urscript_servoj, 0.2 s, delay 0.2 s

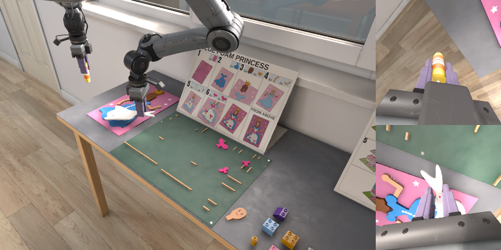R joints 27 35 -92 110 -59 -61 47, 151 -111 768, 1 1 -100, -98 -20 -1, 20. L joints 61 52 -110 115 -56 -33 76, 285 243 829, 0 1 -100, -94 -34 0, 26. Torso joints 533. Base. Camera -641 -607 1391, 75 28 -60, 36 -93 0
servoj([0.4656, 0.6092, -1.6114, 1.9225, -1.0355, -1.0567, 0.8137]) # right
rq_move(201) # right
servoj([1.0621, 0.9013, -1.9152, 2.0007, -0.9808, -0.5843, 1.3265]) # left
rq_move(185) # left
set_torso([0.533])
set_base([0.000, 0.000, 0.0000])

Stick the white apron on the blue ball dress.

servoj([0.6679, 0.3195, -1.6873, 1.6642, -1.1698, -0.8822, 0.3103]) # right
rq_move(208) # right
servoj([1.0606, 0.9000, -1.9154, 1.9983, -0.9785, -0.5847, 1.3248]) # left
rq_move(214) # left
set_torso([0.534])
